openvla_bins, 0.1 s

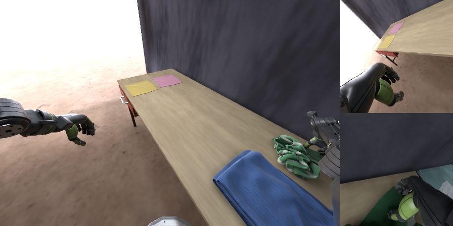R 770 198 609, 3 70 71, 96 19 -23, 58, tips 15 10 125, 21 83 125, 4 83 126, -13 83 122, -27 85 110. L -318 94 434, 0 77 64, -7 64 -76, 32, tips 15 -23 124, 21 -70 125, 4 -70 125, -13 -71 121, -27 -73 109. Base. Head 0 40. Camera 1373, 0 -76 -64

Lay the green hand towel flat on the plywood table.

128 129 129 128 128 128 153 128 128 128 128 128 128 128 128 128 128 128 128 128 128 128 128 128 128 128 128 128 85 128 128 128 128 128 128 128 128 128 128 128 128 128 128 128 128 128 128 128 128
